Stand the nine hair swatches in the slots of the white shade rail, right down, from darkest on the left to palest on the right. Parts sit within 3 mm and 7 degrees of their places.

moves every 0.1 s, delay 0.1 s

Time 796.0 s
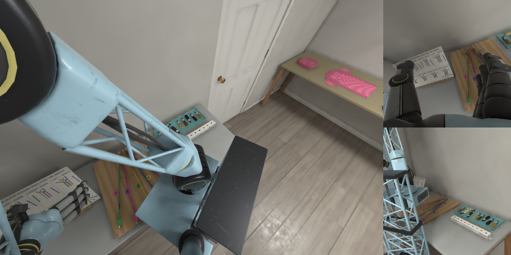C556 R377635265451556567587533536152t500408676i530590678m500590678r470590678e458509277

hold
B497500496
B490500487
B481500474
R502499501 B472501461
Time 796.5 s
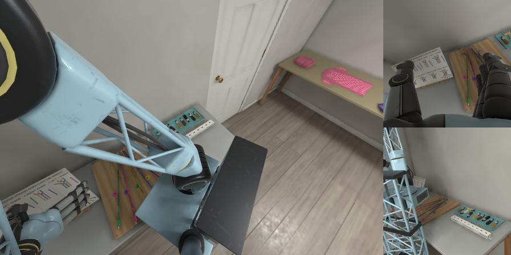C556 R377635265451556567587533536152t500408676i530590678m500590678r470590678e457509277

B464502449
B457502440
B452503435
R501500500 B449503430
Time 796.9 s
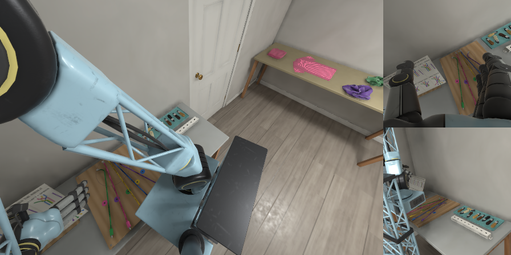C556 R377635265451556567587533536152t500408676i530590678m500590678r470590678e456509277

R500500501 B448504429
B449503430
B452503435
B456503440
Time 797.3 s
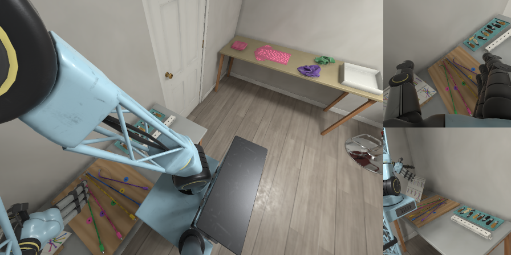C556 R377635265451556567587533536152t500408676i530590678m500590678r470590678e458508277

B462502449
R499500500 B471501461
B480501473
R499501499 B489501485
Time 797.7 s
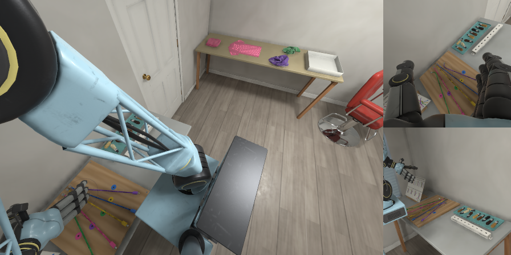C556 R377635265451556567587533536152t500408676i530590678m500590678r470590678e458508277

hold
R500500499
hold
hold
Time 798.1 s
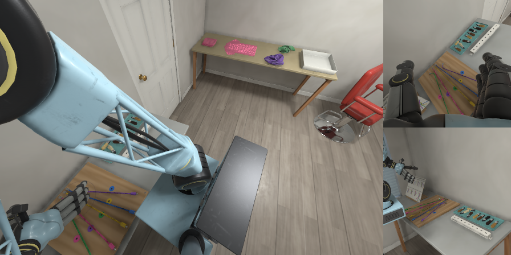C556 R377635265451556567587533536152t500408676i530590678m500590678r470590678e458509277

R500500501 B500500500
R499501504498503501500t500503500i500497500m500497500r500497500
R499503509495507503500t500507500i500493500m500493500r500493500
R497506517492511505500t500510500i500490500m500490500r500490500
